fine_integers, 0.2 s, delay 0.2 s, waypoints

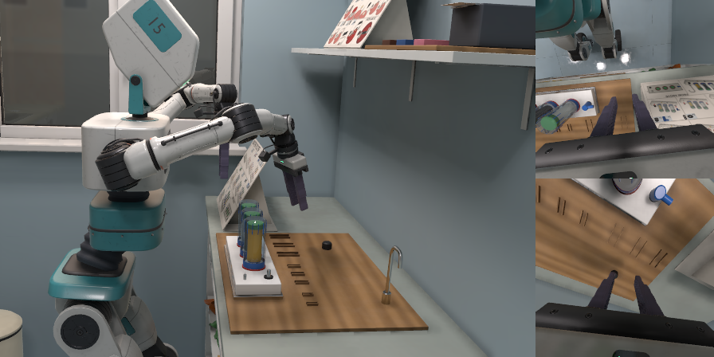R 541 110 159, 28 15 -95, -38 92 4, 44. L 309 241 219, 0 0 -100, -8 100 0, 35. Base. Camera 252 -1618 619, 11 97 -22, 99 -10 5
54126,10979,15872,-5428,27814,1390,4385,30929,24089,21935,-1200,31365,-29,3453,0,0,0

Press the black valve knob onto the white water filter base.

63395,11837,7144,-7903,26071,1838,4385,30961,24092,21942,-1199,31373,-37,3454,-62,0,1
